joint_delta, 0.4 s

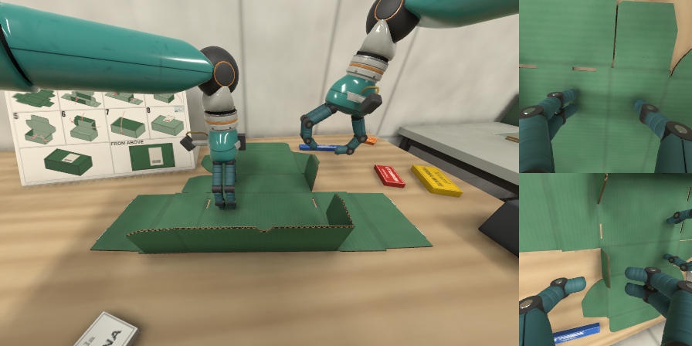R joints 85 50 -77 77 101 -69 -50, 548 -144 102, 0 26 -96, -2 96 26, 48, tips 0 -33 130, 12 32 131, -12 32 130. L joints 76 30 -69 72 74 -83 -123, 515 69 19, -1 0 -100, 100 1 -1, 80, tips 0 49 146, 12 -48 146, -12 -48 147. Torso joints 477. Base. Head 0 33. Camera 195 0 270, 84 0 -54, 0 -100 0

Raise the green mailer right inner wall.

R455621485615488536485499t500500500i500500501m500500501 L491498491500487514503485t500496501i500506502m500502501 T498
